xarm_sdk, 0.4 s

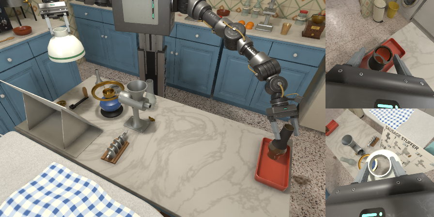R 570 -228 445, 51 42 -75, 63 -78 0, 57. L 683 784 151, 67 32 -67, 43 -90 0, 79. Camera 1358 401 778, -74 -16 -65, -22 98 1
right.set_servo_cartesian([570.1, -228.2, 445.0, 179.8, -41.3, 39.3])
right.set_gripper_position(444)
left.set_servo_cartesian([683.1, 783.7, 150.9, 180.0, -48.0, 25.6])
left.set_gripper_position(614)

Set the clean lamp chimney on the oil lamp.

right.set_servo_cartesian([569.6, -227.9, 446.0, 179.8, -41.3, 39.3])
right.set_gripper_position(376)
left.set_servo_cartesian([652.3, 766.7, 203.2, 179.9, -48.1, 25.7])
